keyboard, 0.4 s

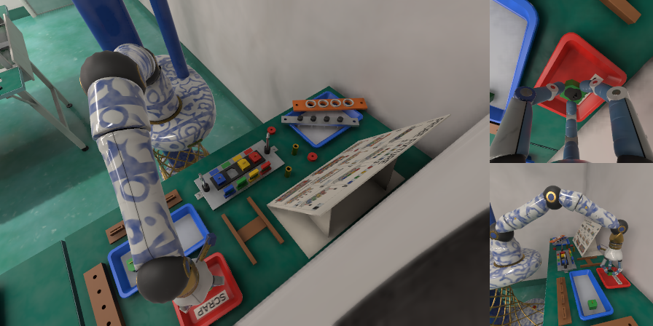R -140 618 39, 0 100 1, 56 1 -83, 29, tips 0 -20 145, 21 12 146, -20 12 146. Base. Camera 678, -5 85 53, 100 5 0

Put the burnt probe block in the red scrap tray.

> f3 x15
